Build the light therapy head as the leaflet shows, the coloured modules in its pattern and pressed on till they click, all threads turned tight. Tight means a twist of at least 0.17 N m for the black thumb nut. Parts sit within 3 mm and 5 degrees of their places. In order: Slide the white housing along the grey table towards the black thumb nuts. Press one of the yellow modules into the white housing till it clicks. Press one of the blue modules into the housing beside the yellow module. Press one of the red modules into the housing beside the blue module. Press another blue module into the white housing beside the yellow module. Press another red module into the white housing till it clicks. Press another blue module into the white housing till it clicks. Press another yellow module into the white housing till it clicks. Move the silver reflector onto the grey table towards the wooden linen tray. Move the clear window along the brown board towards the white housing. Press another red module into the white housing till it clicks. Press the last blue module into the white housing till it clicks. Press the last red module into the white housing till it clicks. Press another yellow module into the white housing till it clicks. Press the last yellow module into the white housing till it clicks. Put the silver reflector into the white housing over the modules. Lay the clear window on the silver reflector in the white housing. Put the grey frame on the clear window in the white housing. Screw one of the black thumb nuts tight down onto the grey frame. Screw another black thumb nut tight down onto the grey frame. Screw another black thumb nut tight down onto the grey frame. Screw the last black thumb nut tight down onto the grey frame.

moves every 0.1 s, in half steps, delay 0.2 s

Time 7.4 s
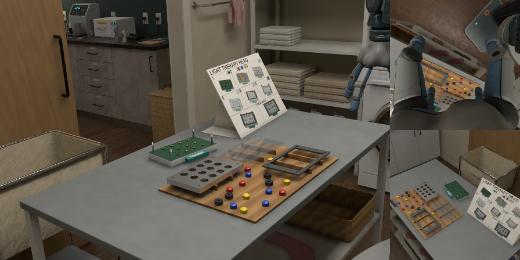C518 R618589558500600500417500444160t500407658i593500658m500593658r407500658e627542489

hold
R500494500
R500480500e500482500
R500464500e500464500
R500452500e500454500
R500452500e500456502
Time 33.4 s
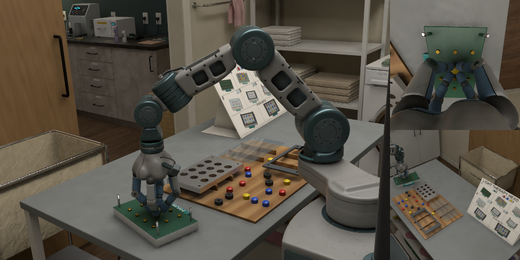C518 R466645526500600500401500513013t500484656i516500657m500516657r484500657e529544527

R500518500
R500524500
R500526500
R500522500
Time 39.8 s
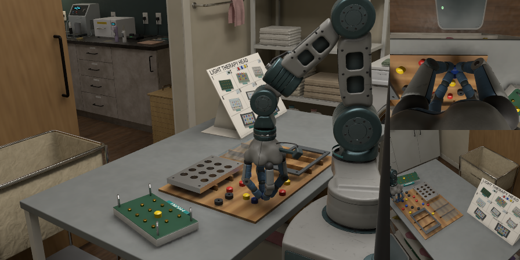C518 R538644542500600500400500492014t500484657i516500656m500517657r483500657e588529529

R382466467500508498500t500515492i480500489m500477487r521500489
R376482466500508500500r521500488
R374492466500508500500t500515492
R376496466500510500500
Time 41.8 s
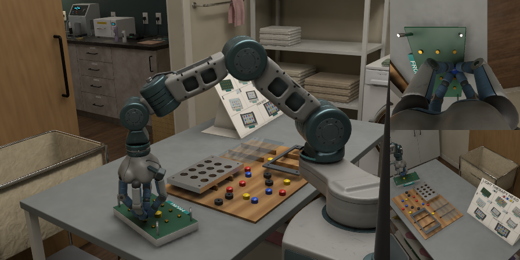C518 R458644520500600500401500515013t500484657i516500656m500516657r483500657e524550524

R500512500
R500514500
R500518500
R500524500
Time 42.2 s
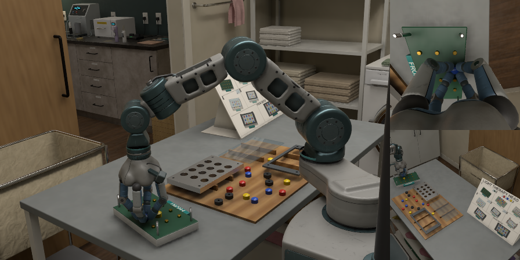C518 R458646520499600500401499515013t500484657i516500656m500516657r483500657e524550524

R500528500t500516491i482501490r520501489
R500524500
Rt500515492i480500488m500477487r521500488
hold
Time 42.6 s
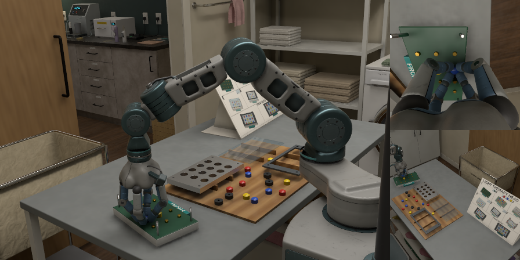C518 R458648520499600500401499515013t500484657i516500656m500516657r483500657e523551524

hold
R500510500t500508496i490500495m500488494r511500494
R500500500t500500499i500500501m500499500r500500501
R500494500t500498500i502500500m500502500r498500500
R500488500t500499500i501500500m500501500r499500500
R500466500t500498500i502500499m500502499r498500499
R506444503t500494500i507500500m500507500r494500500
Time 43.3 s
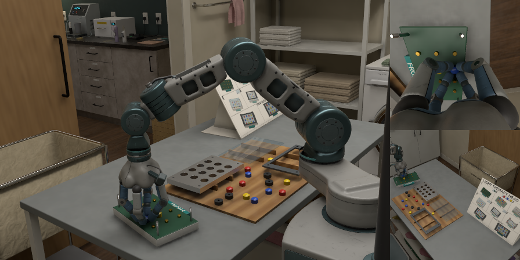C518 R458647520500600500401500515017t500482657i518500657m500518658r481500658e523551524

R530438524500496500500t500493500
R559446549500494500500i506500501r495500500
R583466569500492498500m500503500r497500500
R593486575498492498500
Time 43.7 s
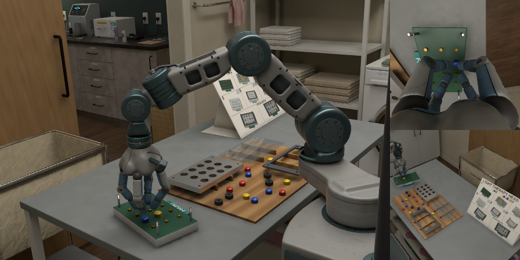C518 R460637522499600500401499514027t500477657i523500657m500523658r477500657e528546525

R596500578498492498500
R598502578500492500500e587482527
R598500580500492500500e583486525
R598498580500492498500e575486521
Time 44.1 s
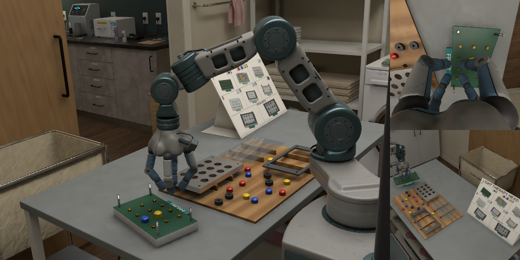C518 R479633537500600500400500508032t500475657i525500657m500526658r474500657e545539532

R596500580500492498500
R596500578500492498500
R598500578500492498500
R594502577500492498500
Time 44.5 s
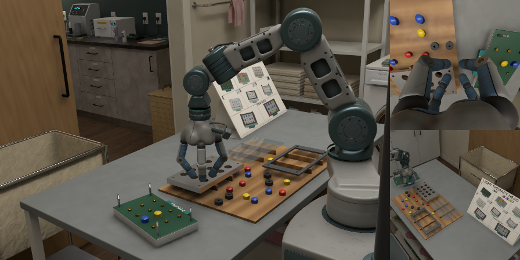C518 R500633554499600500400499502033t500475657i525500657m500526658r474500657e562536536

R585504570500492500500
R571508557500492500500
R550516541
R532520526
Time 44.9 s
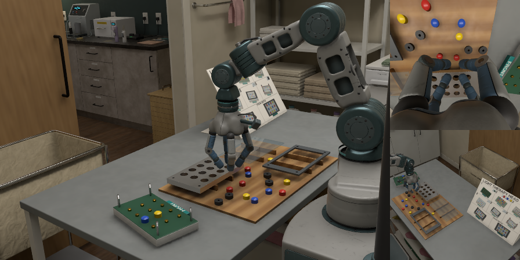C518 R519634570499600500400499496033t500475657i525500657m500526658r474500657e575534539

R514514513
hold
hold
hold
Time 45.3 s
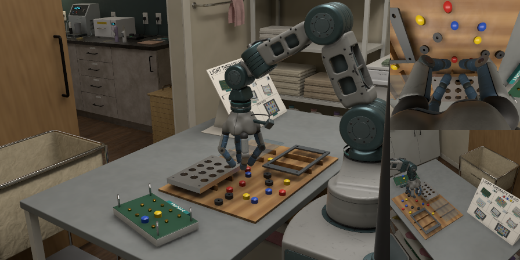C518 R527637576499600499400499494033t500475657i525500657m500526658r474500657e578534541

R500500500
R500506500
R500530500
R502556500
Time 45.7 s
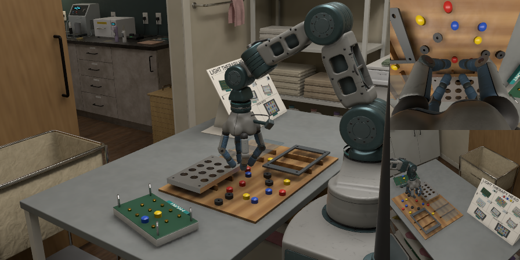C518 R527637576500600500400500494033t500475657i525500657m500526658r474500657e578534541

R502562500
R500552500e483520513
R500536500
R500522500t500504501i495500500m500495500r504500500
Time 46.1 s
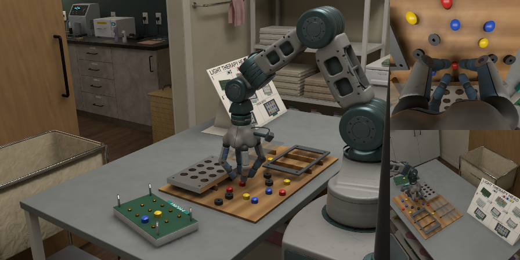C518 R527648576500600499400500494033t500475657i525500657m500526658r474500657e574537543

R500510500
R500504500t500504500i495500500m500495500r505500500
Rt500506500i495500500m500495500r505500500
Rt500506500i495500500m500495500r505500500
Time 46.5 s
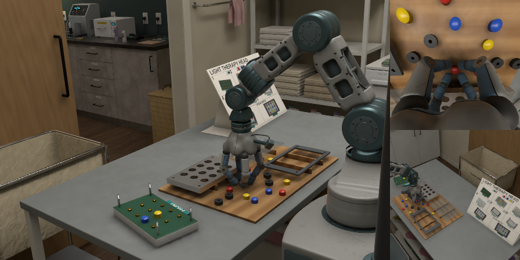C518 R527652576500600500400500494025t500478658i522500657m500522658r477500657e572539545

Rt500505500i495500500m500495500r505500500
Rt500501500i498500500m500499500r505500500
Rt500504497i495500497m500494496r505500497
Rt500510494i486500492m500485492r513500492
Rt500515491i478500487m500478487r520500487
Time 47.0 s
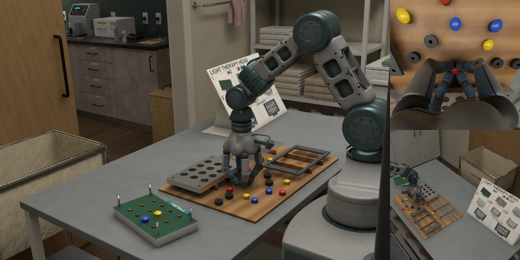C518 R527652576500600500400500494017t500483658i518500658m500519658r482500658e572539545

R500494500t500515492i478500487m500477487r521500487
R498470500500502500500t500514493r520500489
R493444493500506500500i479500488
R467430466500508500500
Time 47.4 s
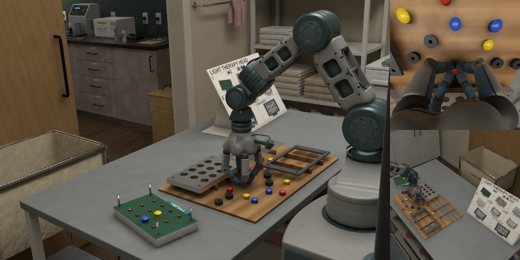C518 R527651576500600500400500494014t500484656i516500657m500517657r483500656e572539545

R438432436500508498500
R415450416500506498500
R408468409500506498500
R407484405498506500500
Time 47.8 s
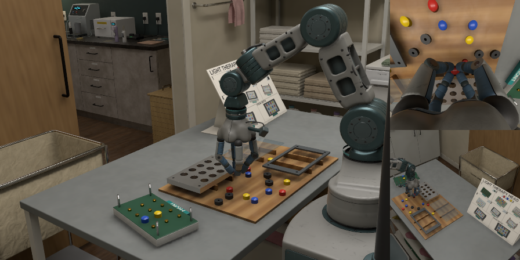C518 R521638569499600500400499499014t500484656i516500657m500517657r483500656e574535539

R405492402498508500500
R405498402500508500500e433516478
R405500404500506500500
R407500405500506502500
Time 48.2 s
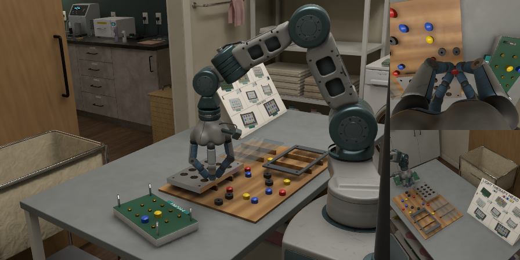C518 R501634550500600500400500504014t500484656i516500657m500517657r483500656e563535535

R405500404498506502500
R405502404498506502500
R409504407500508502500
R426520424500508502500
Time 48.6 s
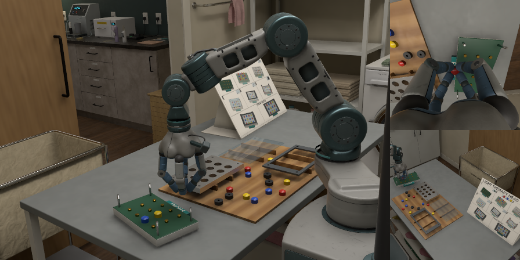C518 R481634529500600500400500509014t500484656i516500657m500517657r483500656e547539529

R446538446500506502500
R472548473e462528485
R492544490e483524495
R502526500
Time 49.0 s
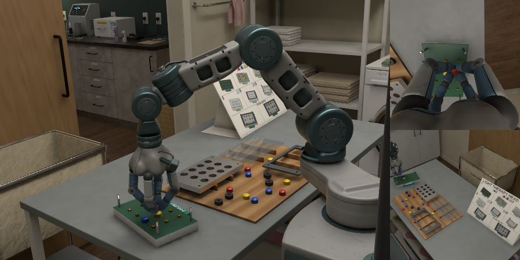C518 R465638513500600500401500514014t500484656i516500657m500517657r483500656e531544522

hold
R502502502500500500500
R500500502
hold
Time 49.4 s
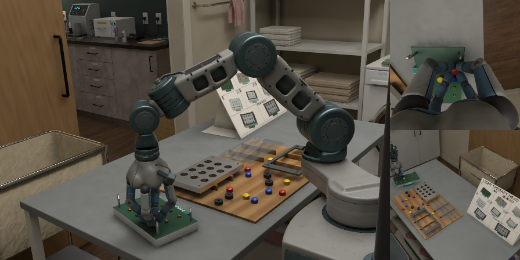C518 R464644512500600500401500514014t500484656i516500657m500517657r483500656e529547521

R500502500
R502508500
R502512500
R502512500
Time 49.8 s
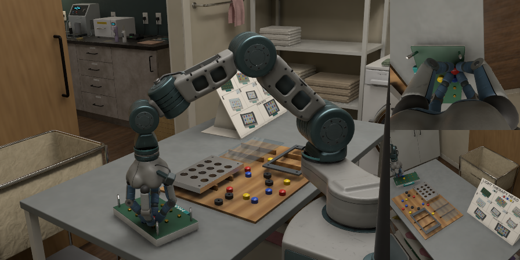C518 R464644512500600500401500515014t500484656i516500657m500517657r483500656e528547521

R500512500
R500514500
R500518500
R500524500
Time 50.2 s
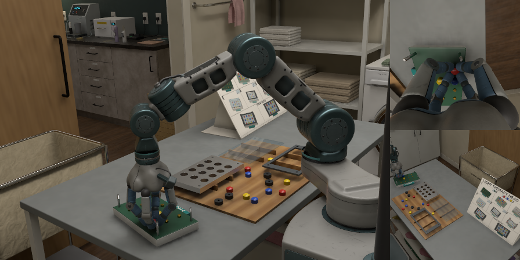C518 R464646512500600500401500515014t500484656i516500657m500517657r483500656e528548521

R500524500
R500520500
hold
hold
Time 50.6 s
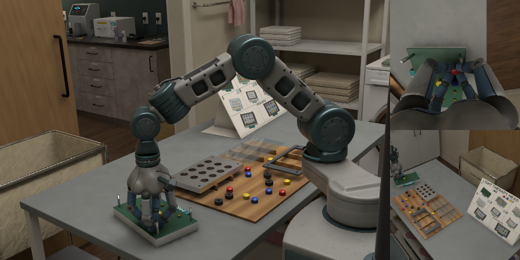C518 R464648512499600500401499515014t500484656i516500657m500517657r483500656e527548521

R500508500t500507497i489500495m500489495r511500495
R500500500t500500499i499500500m500500501r499500500
R500494500t500498500i502500500m500502500r498500500
R500486500t500500499i500500499m500500499r500500499
R500464500t500498500i502500499m500501499r499500499
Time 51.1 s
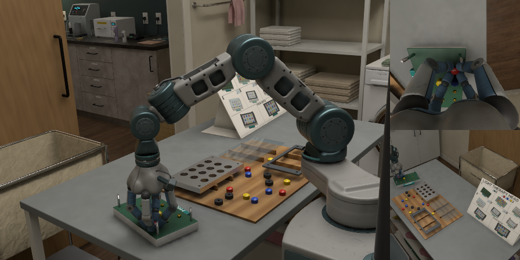C518 R464647512500600500401500515016t500483657i517500657m500518658r482500657e527548521

R506442503t500496500i504500500m500504500r496500500
R537436523500492500500t500493501i507500501m500507501r494500501
R572446543500482500500t500494501i506500501r494500501
R597468559500478500500
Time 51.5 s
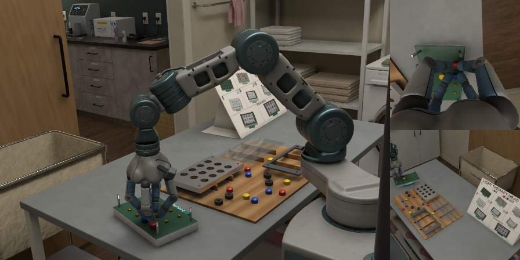C518 R465639513500600500401500514022t500480656i520500657m500521657r479500656e530546521

R608488565500478498500t500498500i502500500
R612500566500478498500t500499500m500501500
R614500568500476498500i501500500
R614500568500478498500
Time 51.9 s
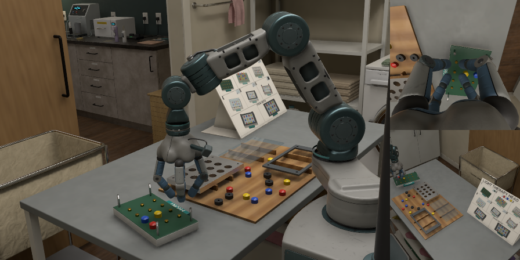C518 R486633525499600500400499498032t500475657i525500657m500525658r474500657e549537527

R612500568500478498500
R612500568500478498500
R612500568500478498500
R612500566500478498500
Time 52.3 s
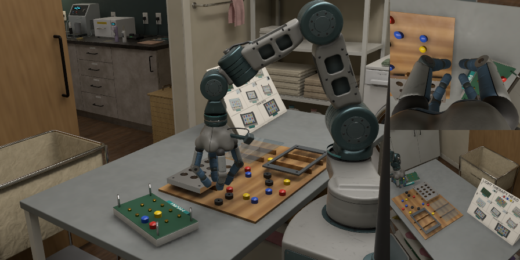C518 R510633540499600500402499482032t500474657i526500657m500526658r474500657e569532530

R610500566500478498500
R599504560500478498500
R583510551500480498500
R559516537500486498500
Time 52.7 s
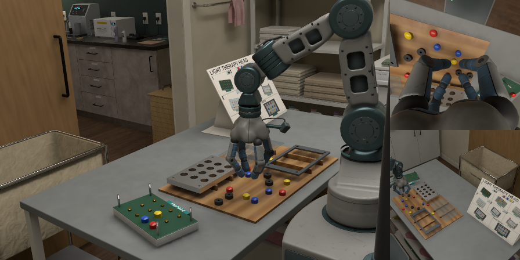C518 R533633554499600500406499466032t500474657i526500657m500526658r474500657e588530530

R537520523
R519514509
R506506503
hold
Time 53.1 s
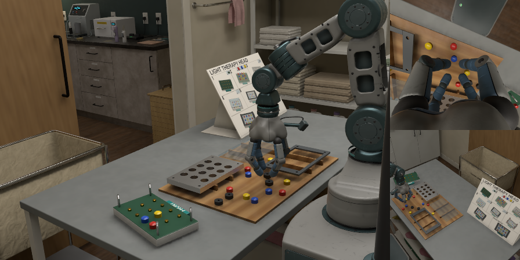C518 R544637560500600500409500458032t500474657i526500657m500526658r474500657e594529529

hold
hold
R500528500
R500556500e472512520
R500564500e468516523
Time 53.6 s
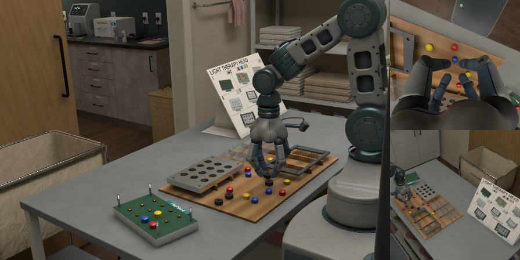C518 R545637560500600500409500458032t500474657i526500657m500526658r474500657e594529529

R502552498e473514518
R500536498
R500524500t500504500i495500500m500494500r504500500
R500512500
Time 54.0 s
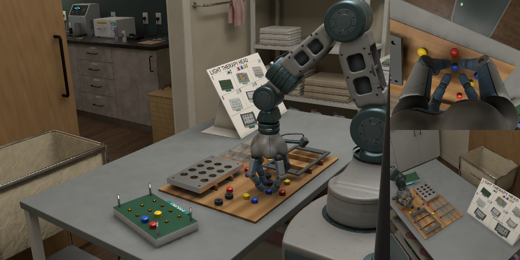C518 R545650560500600500409500458032t500474657i526500657m500526658r474500657e588532533

Rt500505500i495500500m500494500r504500500
Rt500505500i495500500m500494500r504500500
Rt500505500i495500500m500494500r504500500
Rt500505500i495500500m500494500r504500500
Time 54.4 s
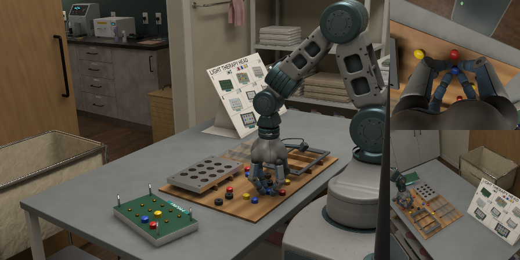C518 R545652560500600500409500458022t500479657i521500658m500520658r478500657e586533535

Rt500499500i495500500m500499499r505500500
Rt500502499i498500499m500496498r501500499
Rt500508496i490500495m500488494r509500495
Rt500513493i482500489m500480489r517500490
R500496500500502500500t500516492i477500487m500475486r522500488
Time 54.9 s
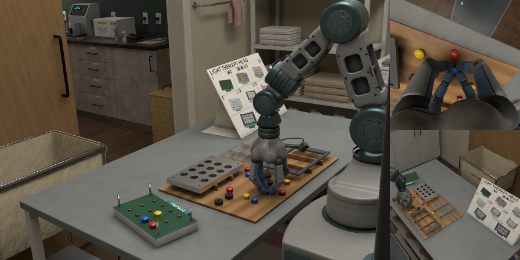C518 R545652560500600500409500458018t500481658i517500658m500518658r481500658e586533535

R498470500500508500500i478500487
R490444498500516500500
R456430486500520500500
R417434473500520500500
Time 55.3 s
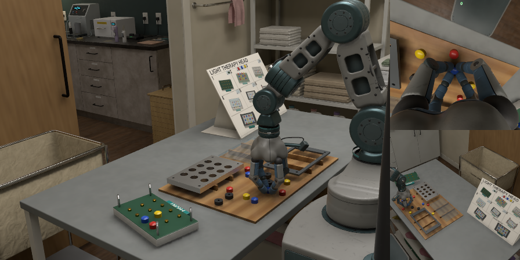C518 R545649560500600500408500461014t500483657i516500657m500516658r483500657e587532534

R388450466500518500500
R377468462498518498500
R373482460498520498500
R371492459500520500500
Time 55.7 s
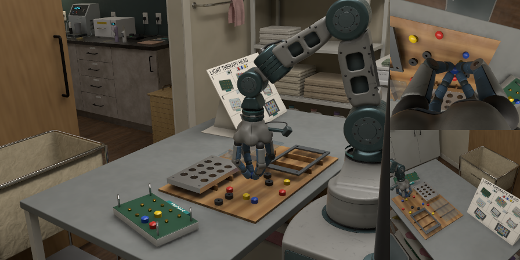C518 R530636556499600501403500474014t500483657i516500657m500516658r483500657e585531531

R373498460500520502500
R373500460500520502500e402528501
R373500460500518502500
R373500460500518502500
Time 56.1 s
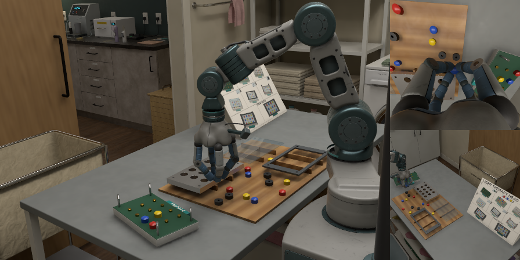C518 R503634548501600500401501488014t500483657i516500657m500516658r483500657e565534534

R373502460500520502500
R377506462502520502500
R400520468502518502500
R427538477500518502500
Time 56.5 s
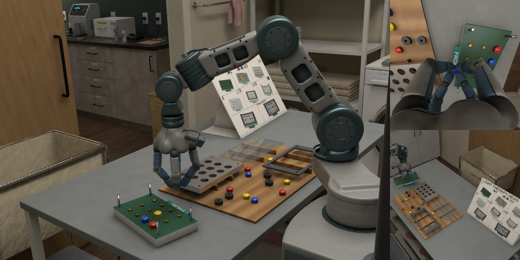C518 R476634539501600499400501503014t500483657i516500657m500516658r483500657e542541533

R463546490500512502500
R488544498
R500526500
R502510500
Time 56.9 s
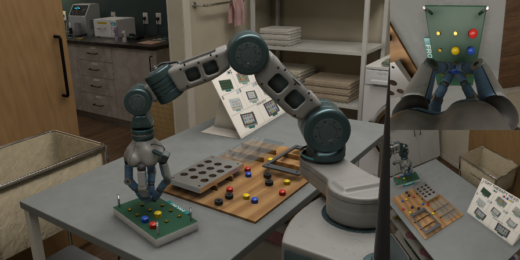C518 R460640534501600500401501515014t500483657i516500657m500516658r483500657e527548530

hold
hold
hold
R500504502
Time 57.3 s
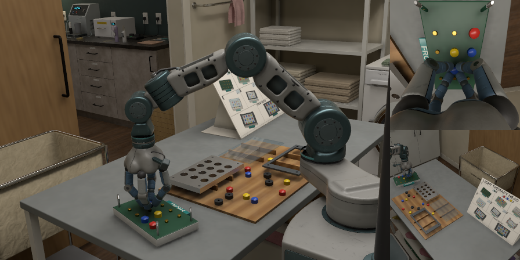C518 R460644534500600500401500515014t500483657i516500657m500516658r483500657e526549530

R500510502
R500512502
R500512500
R500514500e500512502
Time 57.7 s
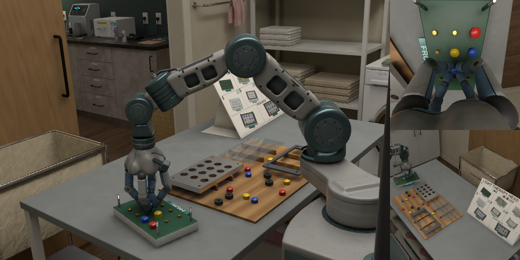C518 R460645534500600500401500515014t500483657i516500657m500516658r483500657e526549530

R500518500
R502522500
R500526500
R500524500
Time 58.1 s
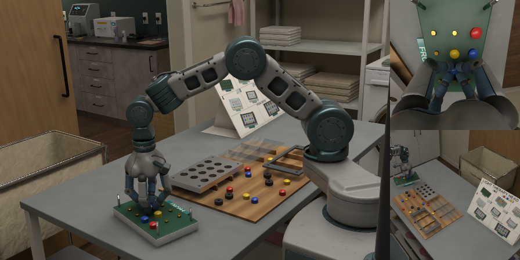C518 R460647534499600500401499515014t500483657i516500657m500516658r483500657e525551531

hold
hold
R502510500t500508497i489500495m500488494r511500495
R502498500t500501500i501500500m500501500r501500500
R500494502t500498500i502500500m500502500r498500500
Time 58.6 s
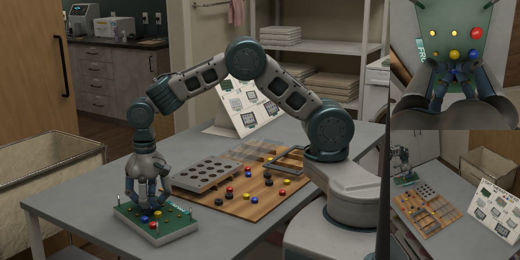C518 R460648534499600500401499515013t500483657i516500657m500515657r483500657e525551531

R500486500t500500499i500500499m500499500r500500499
R500462500t500498499i501500499m500501499r498500499
R508440501t500495500i505500500m500506500r495500500
R543438511t500493501i508500501m500509500r494500501
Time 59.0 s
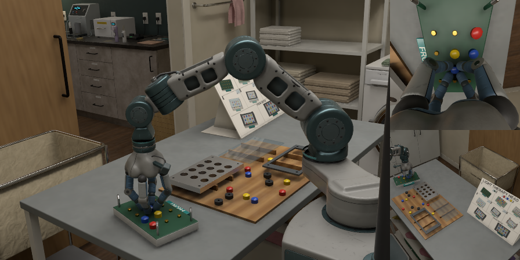C518 R460646534500600500401500515017t500482657i518500657m500518658r481500657e526550531

R586448521m500507500r495500501
R617468530t500497500i504500500
R628488532
R630500533r499500500
